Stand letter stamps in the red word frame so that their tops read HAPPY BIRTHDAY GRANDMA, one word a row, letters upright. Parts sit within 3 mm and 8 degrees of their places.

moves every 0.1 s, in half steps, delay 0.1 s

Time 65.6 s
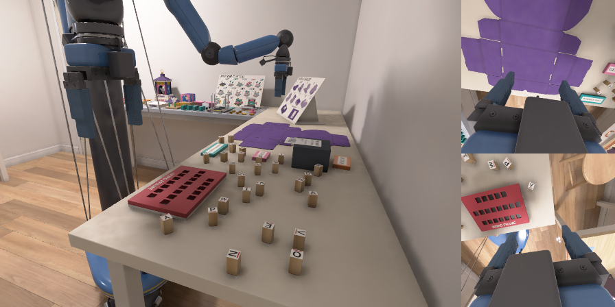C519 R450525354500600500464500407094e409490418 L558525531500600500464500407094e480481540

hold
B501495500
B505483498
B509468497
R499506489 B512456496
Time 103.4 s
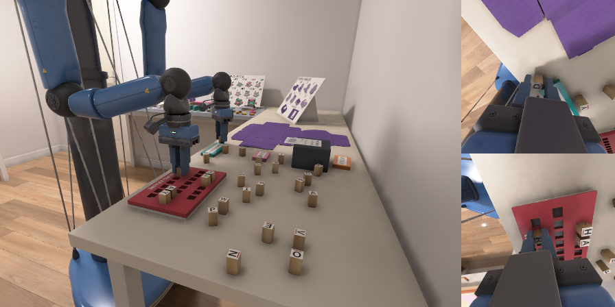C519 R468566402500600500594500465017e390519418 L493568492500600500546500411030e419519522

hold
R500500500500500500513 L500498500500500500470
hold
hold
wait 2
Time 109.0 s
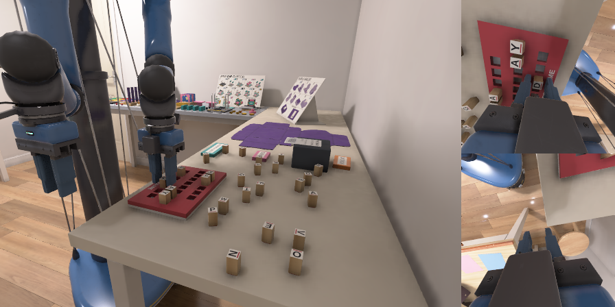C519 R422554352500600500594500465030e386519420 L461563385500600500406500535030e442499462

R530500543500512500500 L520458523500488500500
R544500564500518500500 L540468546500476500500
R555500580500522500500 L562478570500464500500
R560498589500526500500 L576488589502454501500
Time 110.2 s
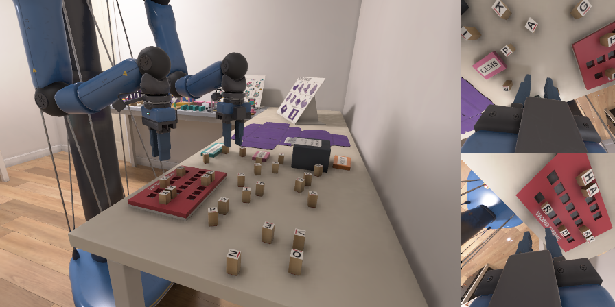C519 R459555406499600499562500422030e384519419 L509555438500600500419499442030e453512493

R564500590501526498500 L587500600501448498500
R563504592501528498500 L585500599500448500500
R563512592503528500500 L587500597500448500500
R559518584503524500500 L580500589501452498500
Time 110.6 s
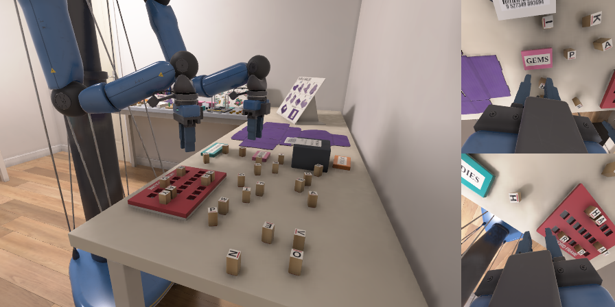C519 R473556426500600499545500411030e397519419 L528555460499600499448499414030e460511499

R552524570501520498500 L567498574501460498500
R537526551501514498500 L548498552501472498500
R519520527501508498500 L525498530501484498500
R508510509 L509498512
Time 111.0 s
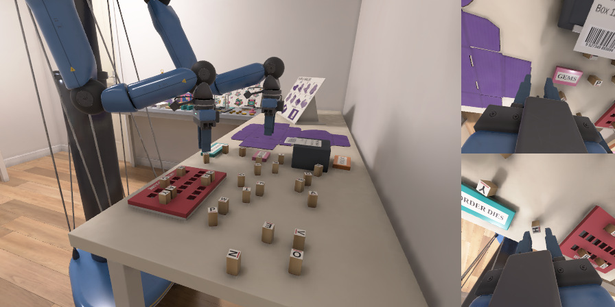C519 R481561438500600499535499406030e404518422 L539555472500600499469499405030e466510502

L503498502500498500500
R500500500502500501500
hold
hold
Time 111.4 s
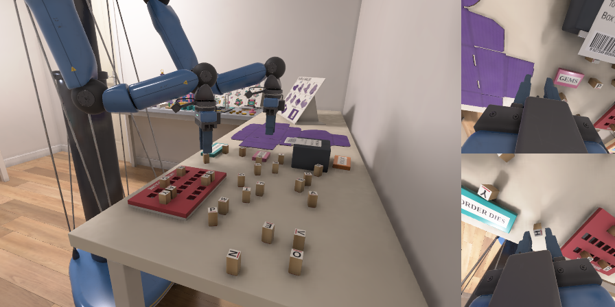C519 R482562438500600500534500406030e405518422 L539555473500600499470499405030e466509502

hold
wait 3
L498500499
hold
hold
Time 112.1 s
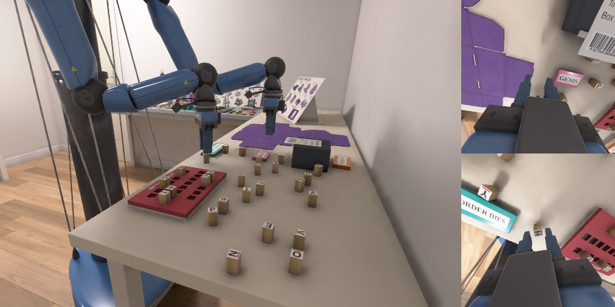C519 R482562438500600500534500406030e405518422 L539555472500600499470499405030e466510502

L500498500
hold
R500502500
R500514500
R499526502
R499528502
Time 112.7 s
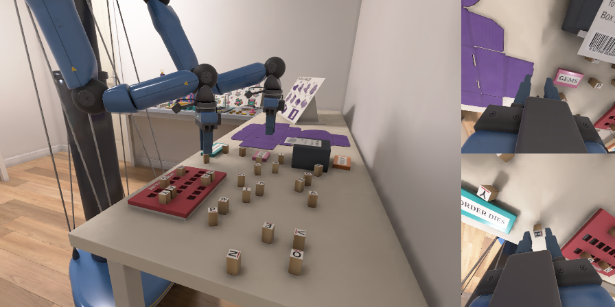C519 R482563438500600500534500406030e405518422 L539555472500600499470499405030e466510502

R500522500
R500512500
hold
hold
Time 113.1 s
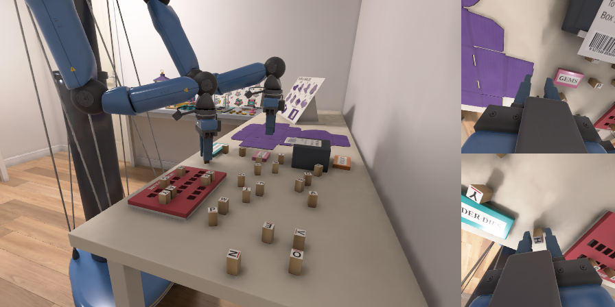C519 R482568438500600500534500406030e404518422 L539555472500600499470499405030e466510502

hold
R500500500498500499470
hold
hold
R500498500
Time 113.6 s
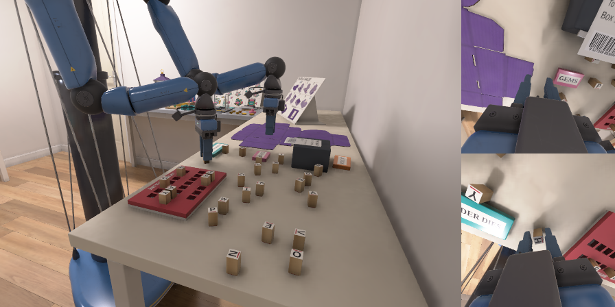C519 R482568438500600500534499406017e404518422 L539555472500600499470499405030e466510502

hold
hold
R500486500 L498500499
R500460500 L499500494501500498500
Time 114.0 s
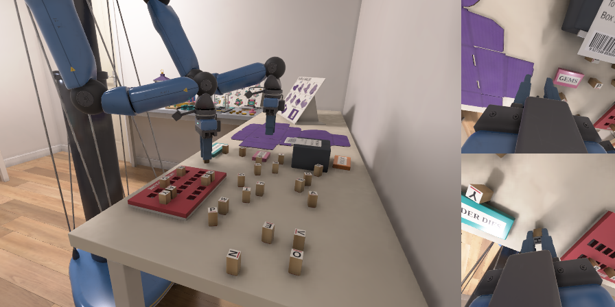C519 R482567438500600500534499406017e404518422 L539555472500600499470499405030e466510502

R498448493500510500500 L499498484499500494500
R495450481500524500500 L499498472497500490500
R494460462502544501500 L499500456496500489500
R491474443502568501500 L498500443495500486500
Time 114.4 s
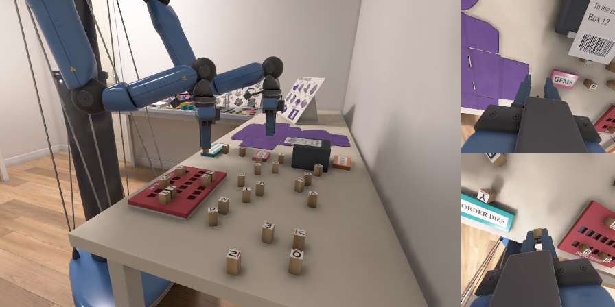C519 R481556434500600500516500401017e404518421 L539555466506600498470500405030e464510501

R487486429499584502500 L500498437496500482500
R485496421499594502500 L500498434495500481500
R487498419500598500500 L499504436493500482500
R485500421498598499500 L499512439493500482500
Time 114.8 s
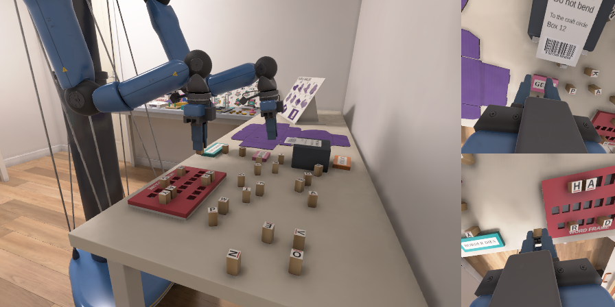C519 R478554417500600501449501414017e402518418 L539555452519598494470500405030e461511497

R485500421497598500500 L500518442493500482500
R488500420499598502500 L499524452495500486500
R488500420500598500500 L500524464497500490500
R485502421498598499500 L500518480498500493500
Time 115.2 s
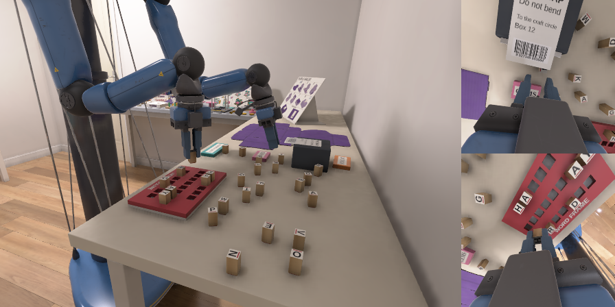C519 R475555399500600501404500473017e400518415 L539560441530595491470500405030e458511495

R488504427497590500500 L500512493
R489506439499576502500
R493506457500554500500
R496506476500530500500 L500498500
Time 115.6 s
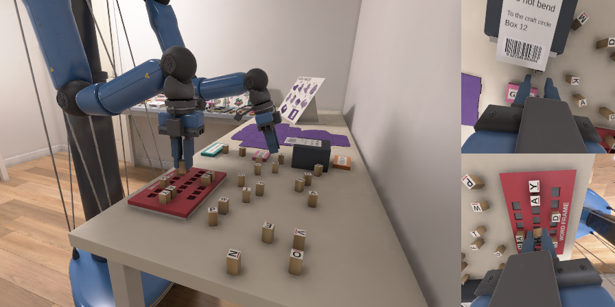C519 R473556385500600501404499530017e401518413 L539562440531595491470500405030e458511495

R497502490498512499500
R500500497498504499500
hold
hold
hold
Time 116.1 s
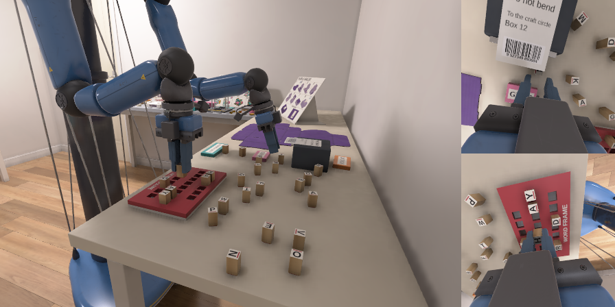C519 R472556384500600500406500535017e401518413 L539561440531595490470500405030e458511495

hold
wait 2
R500514500 L507508498
R502530501 L515518497
R500534500 L518522496
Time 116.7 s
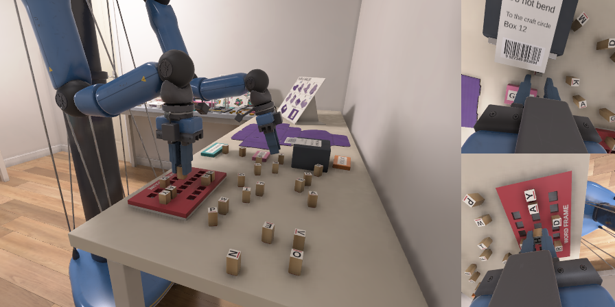C519 R473560384500600500406500535017e400518413 L541563440531595491470500405030e459510494

R500532500 L516520495
R500528500 L512516497
R500520500500500500500 L510510497
L506506499
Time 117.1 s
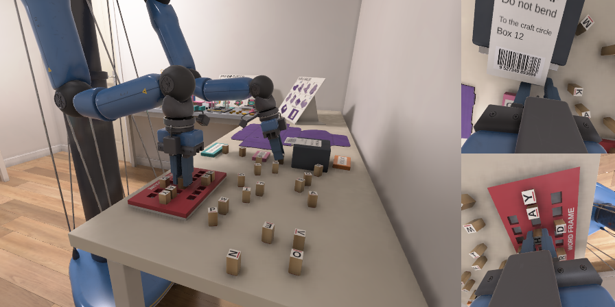C519 R473566384500600500406500535017e399518413 L544567439531595491470500405030e462509492

hold
R500500500
hold
R500500500500500500513 L499498502500500500470
hold
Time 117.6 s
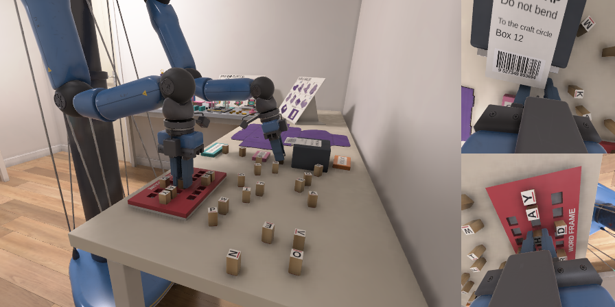C519 R473566384500600500406500535017e399518413 L544568439531595490470500405030e462509492

L500500500
hold
hold
hold
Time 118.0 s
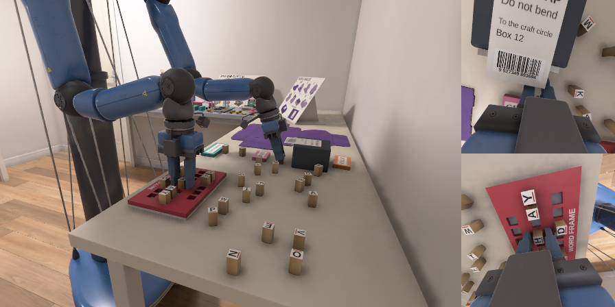C519 R473566384500600500406500535030e399518413 L544567439531595490470500405017e462509492

R499496502 L497496500
R499476502 L482474504
R497458498 L468452506500498500500
R485454491 L457448497500488500500
R469460481 L448454482500474500500
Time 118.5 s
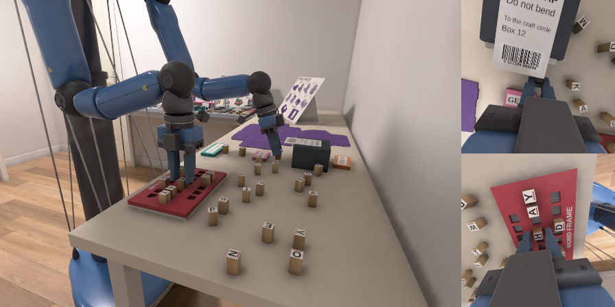C519 R473561384500600500406500535030e400518413 L540562439531595491471500404017e459511494

R446472466 L431468462500454500500
R425482453 L416482445500438500500
R416492445 L404490434502428501500
R411498442 L398496429499422502500
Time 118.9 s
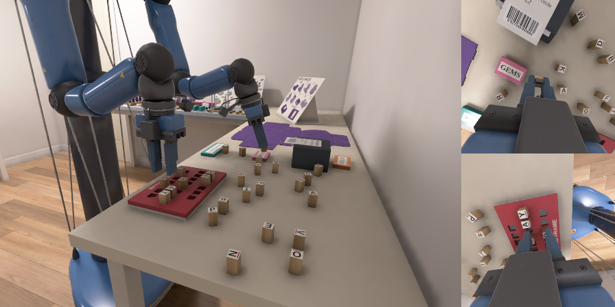C519 R461555377500600500406500535030e394519414 L526555432533594501503500400017e453511490

R408500442 L395500429499422502500
R408500442 L396500432500422500500
R408500442 L395500429500420500500
R412502444 L397502431499422502500
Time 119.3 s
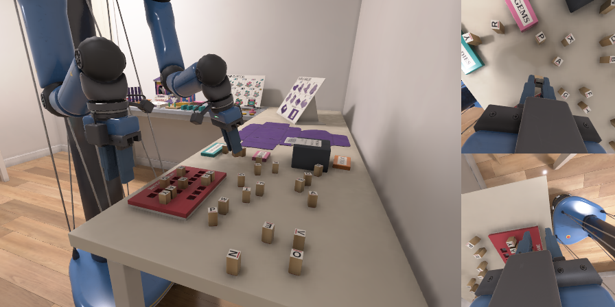C519 R441554364501600501406500535030e387519418 L502554417527594519558500419017e450506476

R422502450 L410504440499434502500
R438500460 L428506452497446500500
R461500475 L455506470497464500500
R483500487 L478504486499482502500
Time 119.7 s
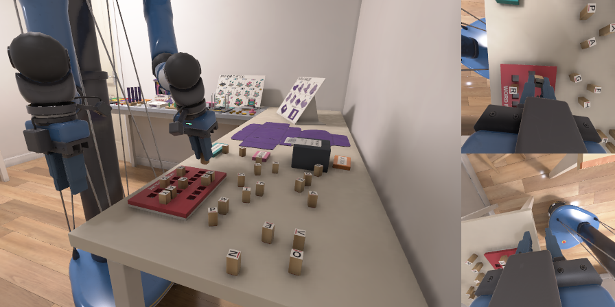C519 R424555353501600501406500535030e386519420 L483555403514594530590500457017e448497461

R494498495 L494502495
hold
R500500500
hold
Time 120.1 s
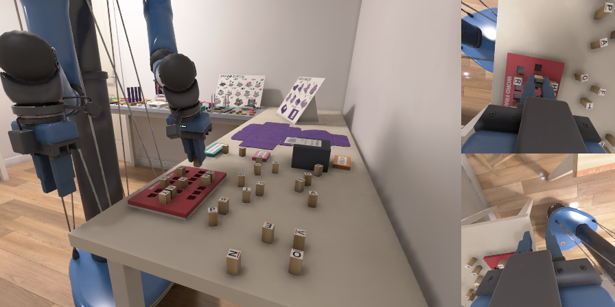C519 R422554352500600500406500535030e387519419 L480556401511595530594500465017e448495459

hold
hold
hold
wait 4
L499514502
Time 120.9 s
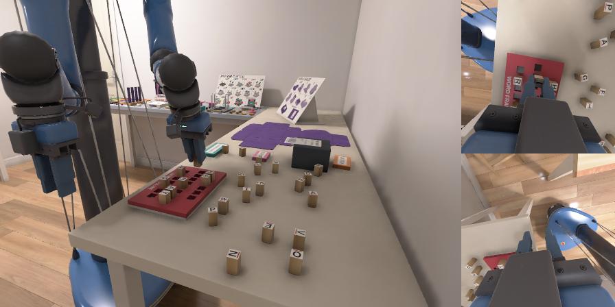C519 R422555352500600500406500535030e387519419 L480556401511595530594500465017e448495459

L497528500
L497534500
L500530500
L500526500
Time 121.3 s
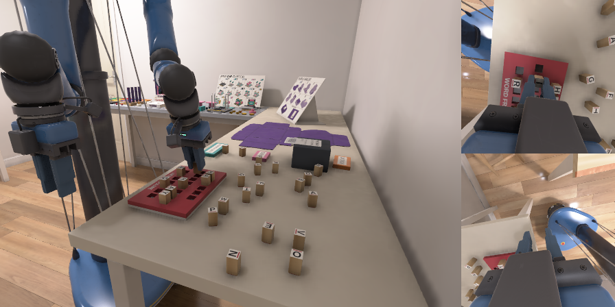C519 R422555352500600500406500535030e387519419 L479563402511595531594501465017e448494458

L500520500
hold
hold
hold
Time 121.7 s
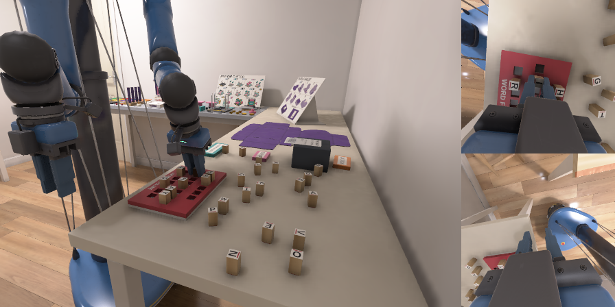C519 R422555352500600500406500535030e387519419 L479565401511595530594500465017e448494458

L500500503501500498513
hold
hold
hold
L500500500
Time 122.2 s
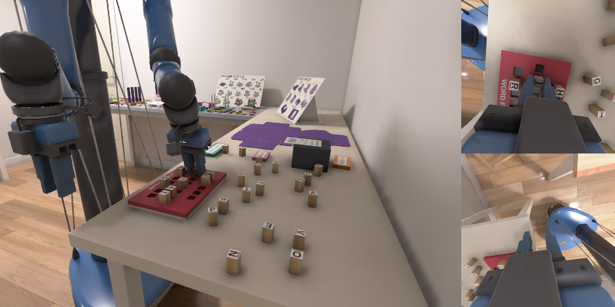C519 R422555352500600500406500535030e387519419 L479565401512595531594500465028e448494458

hold
L498488499
L500468500
L508462499497496500500
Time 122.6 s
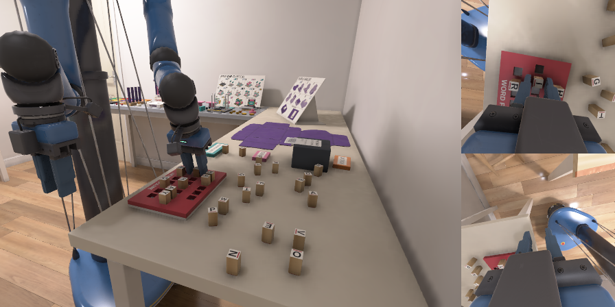C519 R422555352500600500406500535030e387519419 L479564401512594531594500465030e448495459

L520472497493492502500
L540484493486484505500
L563494490481476505500
L578502487476470504500
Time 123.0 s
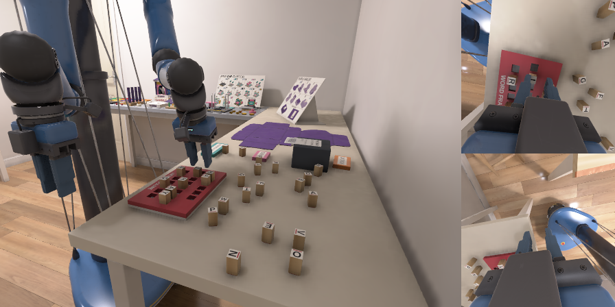C519 R422554352500600500406500535030e387519419 L486558400507597524596500474030e453494460

L585506485474468505500
L581508487475470503500
L570512488477474500500
L549514492483482499500
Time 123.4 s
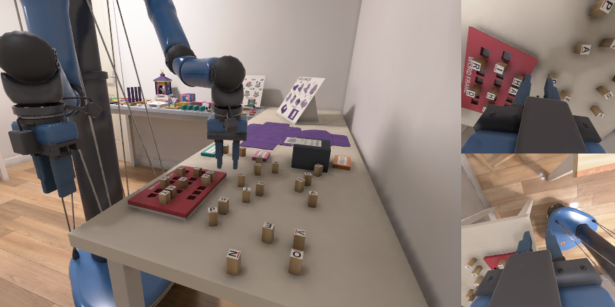C519 R422555352500600500406500535030e387519419 L504560397500600507600500497030e463490461

L528510496490490500500
L511506499496496499500
hold
hold
